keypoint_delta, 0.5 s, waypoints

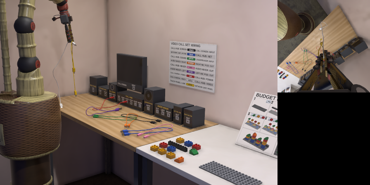R -491 160 2487, 19 98 0, 3 0 100, 3. Base. Camera 1451, 0 21 98, 100 0 0

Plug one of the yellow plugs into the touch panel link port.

R535603496504499516495499506 B500500500
